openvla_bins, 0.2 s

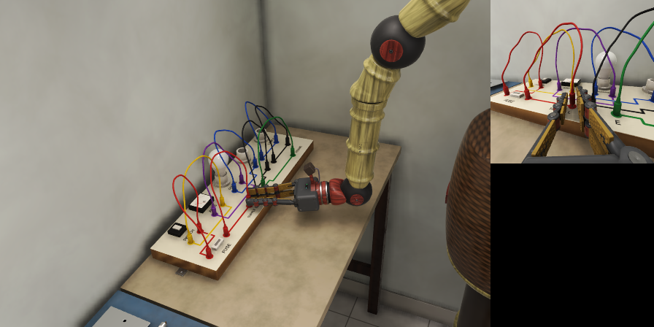R 24 96 1333, -97 9 24, 15 -56 82, 19. Base. Camera 878, -9 -83 -55

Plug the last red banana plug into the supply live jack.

125 121 124 126 134 120 37 128 128 128
